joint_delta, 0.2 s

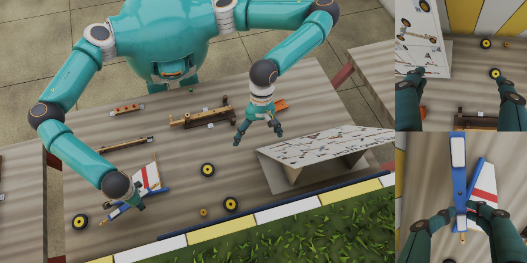R joints 108 63 -76 79 -85 87 18, 605 -246 869, 1 0 -100, -93 -37 -1, 16, tips 0 -17 145, 12 16 146, -12 16 146. L joints 130 79 -85 115 -91 79 -24, 543 200 1007, 42 0 -91, 0 -100 0, 126, tips 0 75 145, 12 -74 147, -12 -74 147. Torso joints 387. Base. Camera 764 -63 1715, -38 10 -92, 26 96 0

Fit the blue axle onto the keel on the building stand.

R505502508592507506517485t500524488i500480492m500481492 L499500499500499500501500 B500500500
